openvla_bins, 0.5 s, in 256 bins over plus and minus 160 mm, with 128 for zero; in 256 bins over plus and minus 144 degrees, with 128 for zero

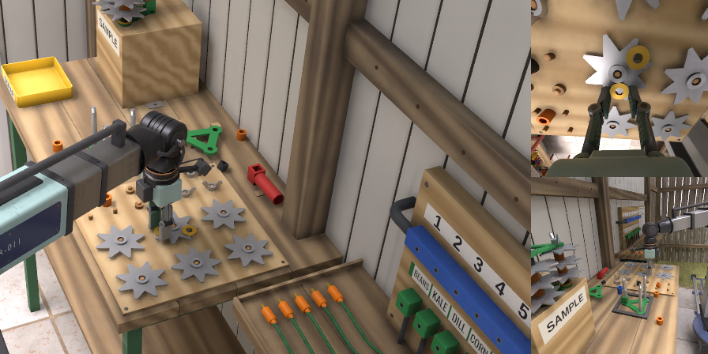R -210 99 1761, -9 78 62, 58 55 -61, 28. Base. Camera 1184, 10 -78 -62

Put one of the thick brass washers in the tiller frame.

112 73 123 128 129 129 41 128 128 128
